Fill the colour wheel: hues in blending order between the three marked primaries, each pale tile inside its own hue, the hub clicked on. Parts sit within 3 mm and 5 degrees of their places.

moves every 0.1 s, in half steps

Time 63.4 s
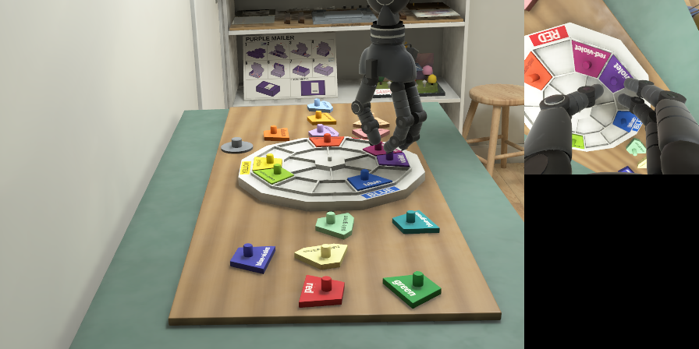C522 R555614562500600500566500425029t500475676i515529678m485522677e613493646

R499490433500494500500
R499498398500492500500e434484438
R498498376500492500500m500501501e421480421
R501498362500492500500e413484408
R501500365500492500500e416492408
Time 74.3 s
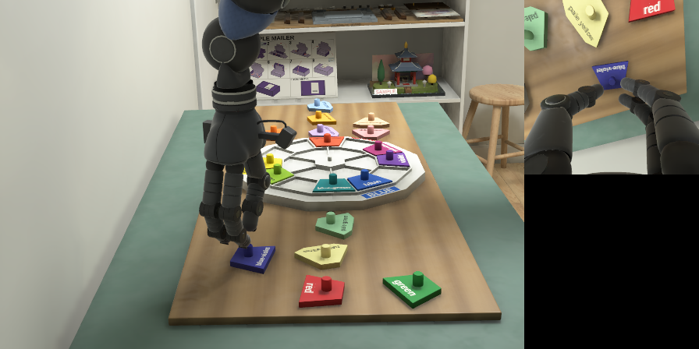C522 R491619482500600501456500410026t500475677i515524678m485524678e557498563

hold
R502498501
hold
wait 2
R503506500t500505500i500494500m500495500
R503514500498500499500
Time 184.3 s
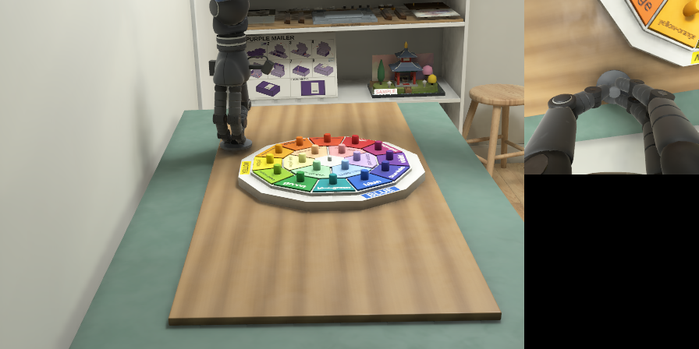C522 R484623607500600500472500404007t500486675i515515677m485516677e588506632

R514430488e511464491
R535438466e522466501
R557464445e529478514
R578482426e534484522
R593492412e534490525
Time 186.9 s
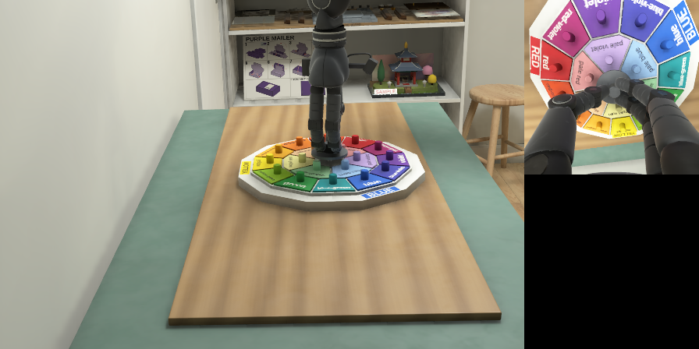C522 R530616565500600500472500404007t500486675i515515677m485516677e602496640

hold
R501498498
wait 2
R501500496
R501504496
R502508497
R501510498
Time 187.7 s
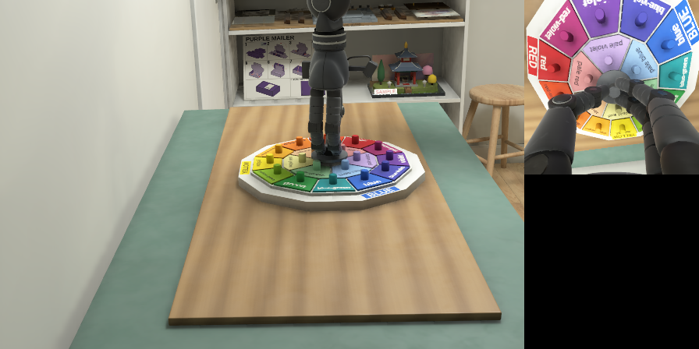C522 R530618565500600500472500404007t500486675i515515677m485516677e601497640

R501510498
R501506498
R501502498
hold
Rt500520491m500483493
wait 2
R501506498
R501510498
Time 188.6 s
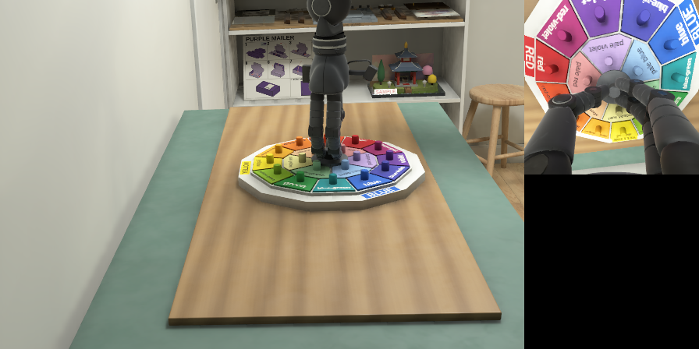C522 R530619565500600500472500404007t500486675i515515677m485516677e601498640

R501514498
R501516498
R501518498t500521490m500485494
hold
R501518498
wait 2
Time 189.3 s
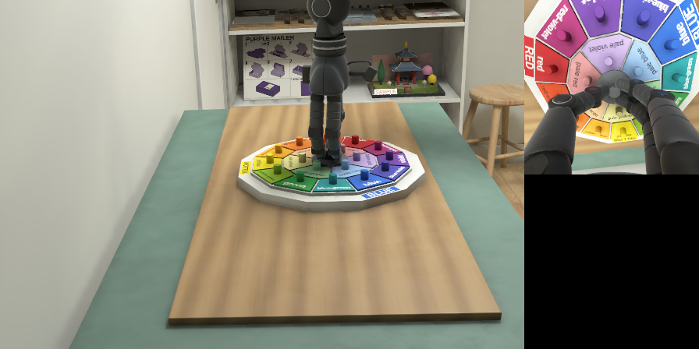C522 R530620565500600500472500404007t500486675i515515677m485516677e600498640

R501510498e500504503
R501502498
R501498498
R501494498
R501492498
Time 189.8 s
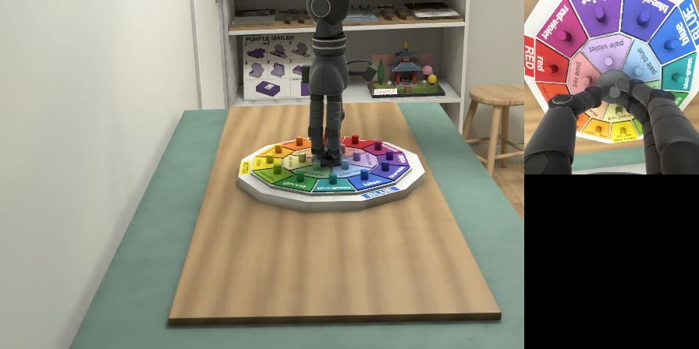C522 R530619565500600500472500404007t500486675i515515677m485516677e601498640

R501490498
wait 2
Rt500511495i500491497m500492497
Rt500499500i500499500m500499500
Rt500498500i500501500m500501500
Rt500497500i500502500m500502500
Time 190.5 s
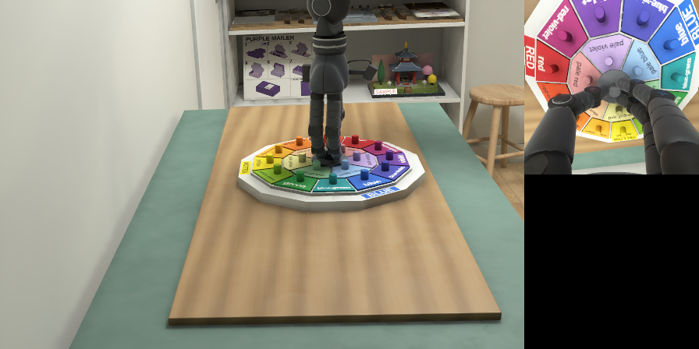C522 R530619565500600500472500404011t500484676i515517678m485518678e601497640

Rt500497499i500503499m500503499
Rt500491500i500507499m500508499
Rt500490501i500510500m500510500
Ri500510500
Ri500504501m500502501
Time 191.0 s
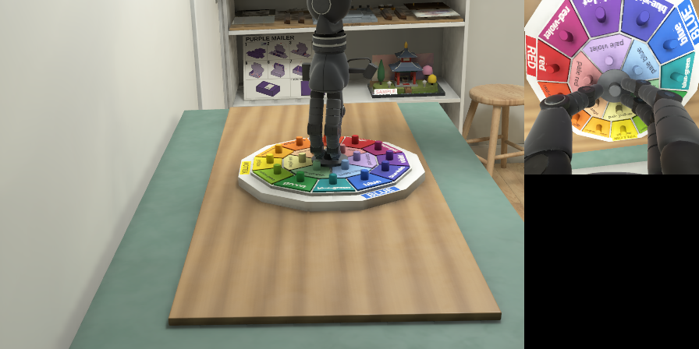C522 R530618565500600500472500404031t500474676i515527678m485527678e601497640

Rt500498500
R501494496i500498500
R501484496
R502466497
R501444498
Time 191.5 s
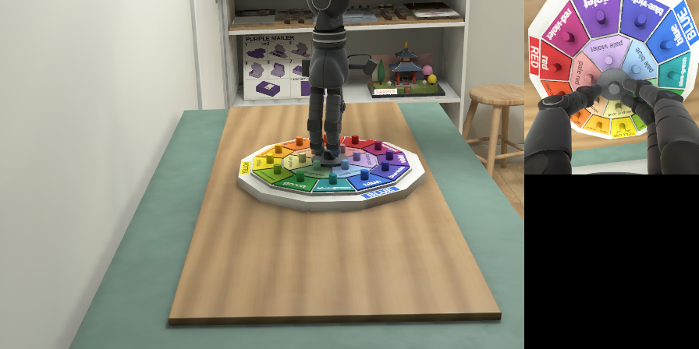C522 R530615565500600500472500404032t500472676i515527678m485527678e602495640

R501426498e525462493
R502412497e528452488
R501410496e530440479
R500418497e534430470
R500438497e526446474
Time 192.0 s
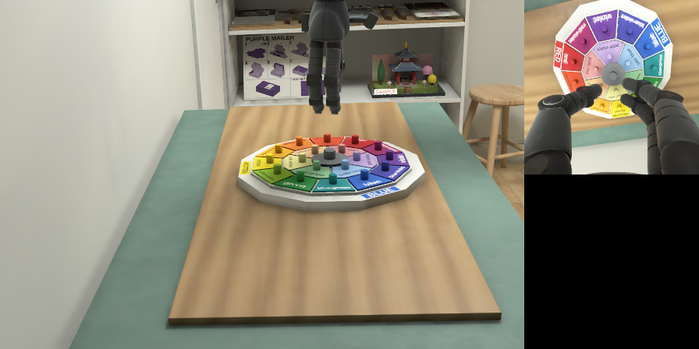C522 R530594565500600499472499404032t500472676i515527678m485527678e610481635

R501458498
R501476498
hold
hold
hold
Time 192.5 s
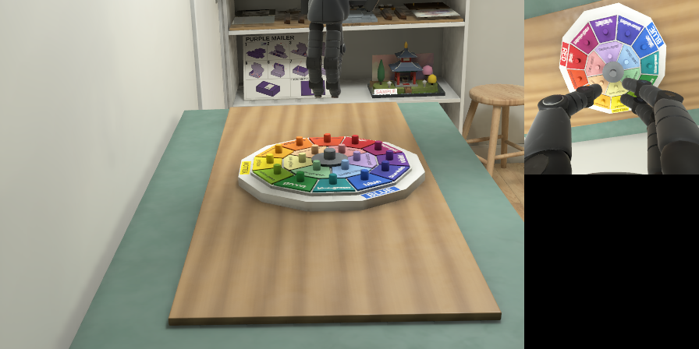C522 R530588565500600499472499404032t500472676i515527678m485527678e613477633

hold
hold
hold
hold
hold
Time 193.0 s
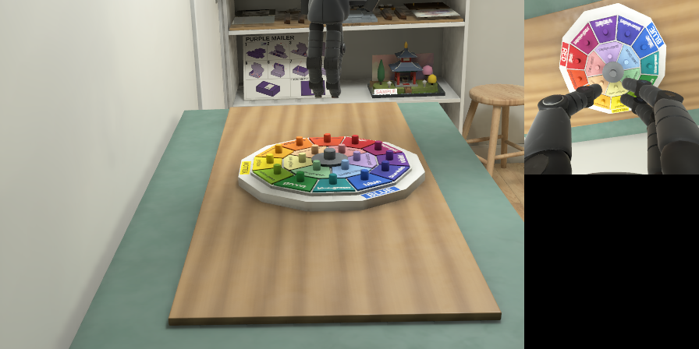C522 R530589565500600500472500404032t500472676i515527678m485527678e613477633

hold
hold
hold
hold
hold
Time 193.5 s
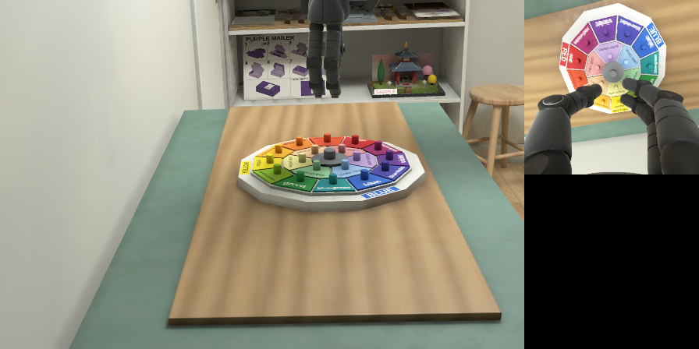C522 R530589565500600500472500404032t500472676i515527678m485527678e613477633

done
